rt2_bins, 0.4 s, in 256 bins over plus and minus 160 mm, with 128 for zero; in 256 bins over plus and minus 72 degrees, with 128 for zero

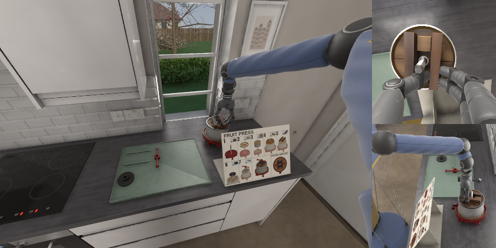R 910 -274 1098, 0 -3 -100, -2 -100 3, 15, tips 0 -19 176, 15 19 178, -15 19 178. Base. Camera 146 -7 1626, 81 -1 -58, -1 -100 0

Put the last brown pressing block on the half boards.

0 128 128 128 128 128 128 223 128 105 138 128 147 136 128 148 136 128 128 128
